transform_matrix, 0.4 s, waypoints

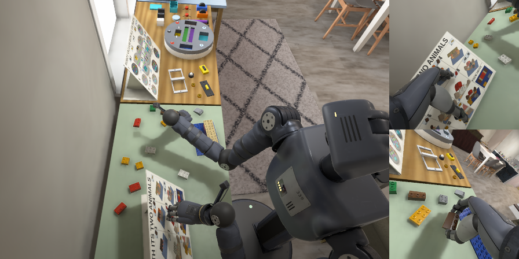R 334 -554 54, 5 -6 -100, -79 -61 0, 42, tips 15 18 124, 24 76 125, 6 76 125, -10 40 59, -21 40 53. L 421 -60 202, 0 0 -100, -82 57 0, 96, tips 15 12 123, 21 -106 124, 4 -106 125, -13 -107 122, -28 -104 102. Base. Camera 533 179 1159, -20 -52 -83, -96 25 8
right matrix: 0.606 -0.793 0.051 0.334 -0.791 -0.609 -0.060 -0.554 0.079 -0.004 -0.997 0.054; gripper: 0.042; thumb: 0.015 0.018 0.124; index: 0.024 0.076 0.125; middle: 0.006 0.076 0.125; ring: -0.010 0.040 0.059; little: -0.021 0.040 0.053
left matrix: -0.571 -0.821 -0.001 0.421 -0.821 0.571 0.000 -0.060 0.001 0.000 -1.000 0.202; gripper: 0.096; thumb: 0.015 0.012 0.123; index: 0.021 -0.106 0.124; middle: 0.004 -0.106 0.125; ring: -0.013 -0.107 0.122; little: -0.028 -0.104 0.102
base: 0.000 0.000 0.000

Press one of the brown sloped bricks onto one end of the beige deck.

right matrix: 0.892 -0.447 0.069 0.311 -0.446 -0.894 -0.034 -0.552 0.076 -0.001 -0.997 0.066; gripper: 0.028; thumb: 0.016 0.036 0.120; index: 0.023 0.066 0.123; middle: 0.006 0.066 0.122; ring: -0.010 0.042 0.056; little: -0.021 0.041 0.052
left matrix: -0.571 -0.821 0.000 0.420 -0.821 0.571 0.000 -0.060 0.000 0.000 -1.000 0.202
